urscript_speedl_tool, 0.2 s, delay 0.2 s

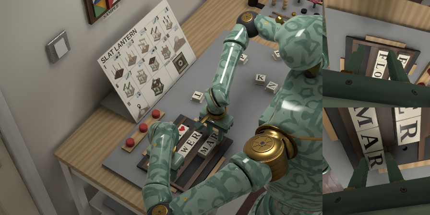R 121 1407 1048, 0 100 0, -82 0 58, 33. L -53 1335 847, 0 100 1, -81 0 59, 44. Base. Camera 1457, -4 76 64, 100 5 0

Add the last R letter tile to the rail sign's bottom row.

speedl(in_tool([0.056, 0.000, -0.002, -0.01, 0.00, 0.00]), a=5) # right
rq_move(202) # right
speedl(in_tool([0.000, 0.000, 0.000, 0.00, 0.00, 0.00]), a=5) # left
rq_move(154) # left
set_base([0.000, 0.000, 0.00])
